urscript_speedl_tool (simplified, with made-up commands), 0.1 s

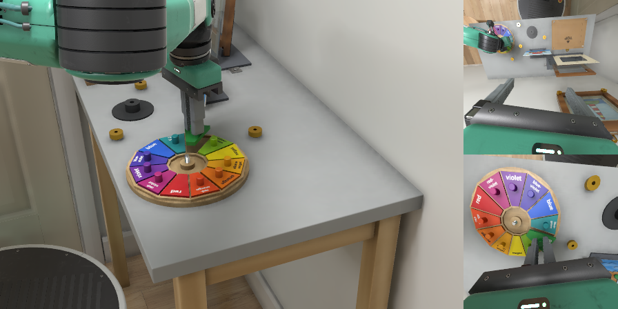R -76 535 931, 0 100 0, -58 0 81, 11. L -59 75 1182, 0 100 0, -13 0 99, 110. Camera 1383, -1 54 84, 100 2 0

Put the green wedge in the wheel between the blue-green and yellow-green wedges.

right: speedl(in_tool([-0.003, -0.004, 0.037, 0.00, 0.00, 0.00]), a=5)
right: rq_move(255)
left: speedl(in_tool([0.000, 0.000, 0.000, 0.00, 0.00, 0.00]), a=5)
left: rq_move(0)
